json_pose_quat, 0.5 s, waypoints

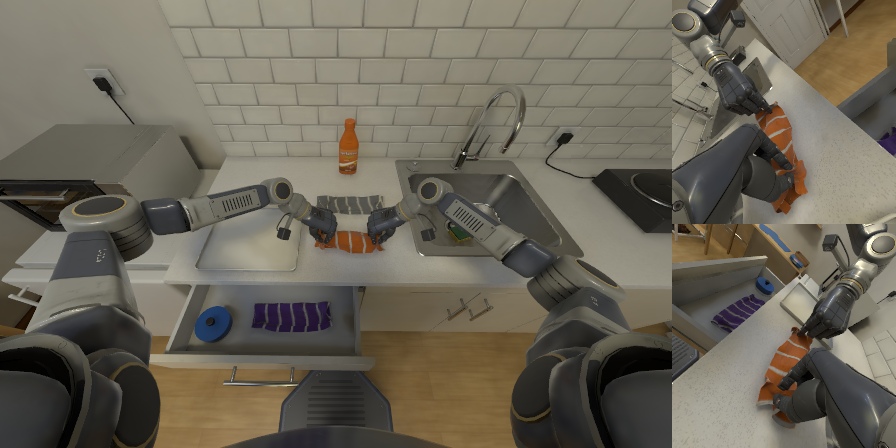R 510 -132 945, 5 1 -100, 1 100 1, 0, tips 16 38 124, 18 54 126, 6 45 62, -10 43 56, -22 42 51. L 513 35 945, 5 0 -100, 1 100 0, 0, tips 13 -36 124, 17 -50 125, 6 -45 63, -10 -43 56, -22 -42 51. Base. Head 0 52. Camera 110 0 1539, 62 0 -79, 0 -100 0
{"right": {"position": [0.510, -0.132, 0.945], "rotation": [0.024, 0.003, 1.000, 0.003], "gripper": 0.000, "thumb": [0.016, 0.038, 0.124], "index": [0.018, 0.054, 0.126], "middle": [0.006, 0.045, 0.062], "ring": [-0.010, 0.043, 0.056], "little": [-0.022, 0.042, 0.051]}, "left": {"position": [0.513, 0.035, 0.945], "rotation": [0.027, 0.006, 1.000, -0.002], "gripper": 0.000, "thumb": [0.013, -0.036, 0.124], "index": [0.017, -0.050, 0.125], "middle": [0.006, -0.045, 0.063], "ring": [-0.010, -0.043, 0.056], "little": [-0.022, -0.042, 0.051]}, "base": [0.000, 0.000, 0.000], "head": [-0.001, 0.900]}

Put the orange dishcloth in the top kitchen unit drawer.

{"right": {"position": [0.487, -0.133, 0.931], "rotation": [0.024, 0.003, 1.000, 0.002], "thumb": [0.017, 0.058, 0.116], "index": [0.020, 0.030, 0.116], "middle": [0.006, 0.044, 0.063], "ring": [-0.011, 0.044, 0.055], "little": [-0.021, 0.041, 0.051]}, "left": {"position": [0.489, 0.037, 0.931], "rotation": [0.026, 0.005, 1.000, 0.000], "thumb": [0.017, -0.053, 0.117], "index": [0.020, -0.030, 0.116], "little": [-0.021, -0.041, 0.052]}}
